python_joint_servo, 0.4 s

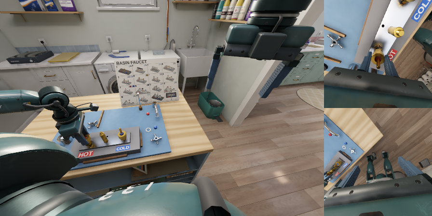R joints 128 25 -94 95 -55 99 -108, 387 -66 358, 0 0 -100, 0 -100 0, 110. L joints 45 111 -62 132 -88 70 156, 251 426 91, -2 -1 -100, -75 -66 2, 35. Torso joints 416. Base. Camera 108 28 493, 71 25 -66, 33 -94 0
right.servo_j([2.231, 0.433, -1.638, 1.656, -0.954, 1.726, -1.890])
right.gripper.move(0.110)
left.servo_j([0.787, 1.934, -1.081, 2.296, -1.535, 1.224, 2.716])
left.gripper.move(0.035)
torso.move(0.416)
base.move(0.000, 0.000, 0.000)

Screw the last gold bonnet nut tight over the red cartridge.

right.servo_j([2.230, 0.432, -1.639, 1.654, -0.954, 1.726, -1.891])
left.servo_j([0.780, 1.931, -1.094, 2.293, -1.549, 1.202, 2.716])
left.gripper.move(0.025)
